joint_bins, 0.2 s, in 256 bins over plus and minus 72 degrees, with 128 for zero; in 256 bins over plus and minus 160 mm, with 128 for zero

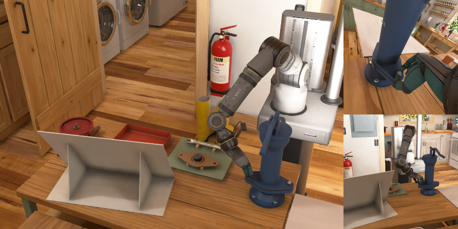R joints 11 45 -17 92 -111 -65 83, 510 -40 74, -18 35 -92, 79 60 8, 3, tips 16 26 90, 15 48 91, 6 37 55. Torso joints 566. Base. Camera 1649 198 1035, -77 -36 -53, -41 91 -2

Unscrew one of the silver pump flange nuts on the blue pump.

132 150 132 90 117 99 127 0 128 128 128 128 128 128 128 128 128 128 128 128 128
